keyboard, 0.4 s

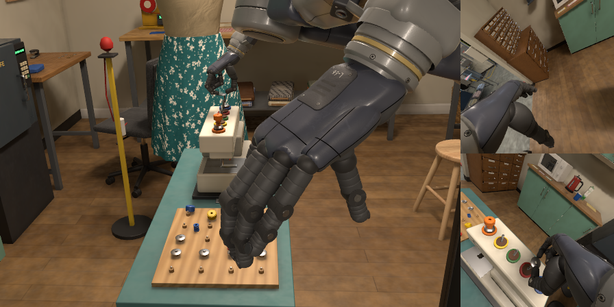R -42 400 1421, 3 99 -14, -97 0 -23, 11, tips 17 29 107, 18 63 109, 6 46 63, -10 43 56, -22 42 51. L 51 210 338, 0 100 0, 95 0 31, 96, tips 15 12 123, 21 -106 124, 4 -106 125, -13 -107 122, -28 -104 102. Base. Camera 661, -2 39 92, 100 4 0

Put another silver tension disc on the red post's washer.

R> f10 w1 x11
